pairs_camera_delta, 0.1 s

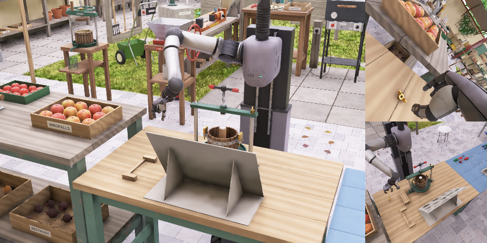R -112 -19 2029, 1 92 40, -78 -24 58, 20, tips 12 17 104, 13 63 106, 5 36 62, -9 34 55. Base. Camera 938, -2 -92 -40

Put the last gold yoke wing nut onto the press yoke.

position x=-20 y=+55 z=+41 rotation rx=+0.2 ry=+9.2 rz=+4.0 grip=+1 thumb thumb_x=+0 thumb_y=+0 thumb_z=+0 index index_x=+0 index_y=+0 index_z=+0 middle middle_x=+0 middle_y=+0 middle_z=-1 ring ring_x=+0 ring_y=+0 ring_z=+0 | base forward=+0 left=+0 turn_left=+0.0
